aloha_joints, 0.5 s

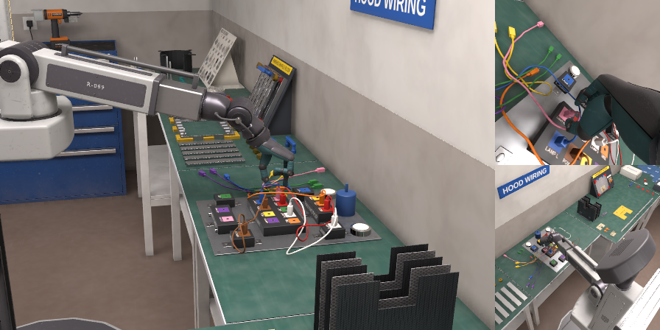R joints 13 78 94 11 -44 -28, 702 -112 75, -2 -9 -100, 99 13 -3, 16, tips 17 22 121, 15 69 123, 6 37 87, -8 32 78, -18 32 70. Torso joints 698. Base. Camera 371 -1678 678, 15 93 -33, 99 -15 0
[0.223, 1.362, 0.094, 0.199, -0.763, -0.489, 0.17, 0.017, 0.022, 0.121, 0.015, 0.069, 0.123, 0.006, 0.037, 0.087, -0.008, 0.032, 0.078, -0.018, 0.032, 0.070, 0.698, 0.000, 0.000, 0.000]

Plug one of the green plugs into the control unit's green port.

[0.223, 1.389, 0.091, 0.194, -0.790, -0.481, 0.13, 0.015, 0.026, 0.122, 0.015, 0.069, 0.123, 0.006, 0.037, 0.087, -0.008, 0.032, 0.078, -0.018, 0.033, 0.071, 0.698, 0.000, 0.000, 0.000]
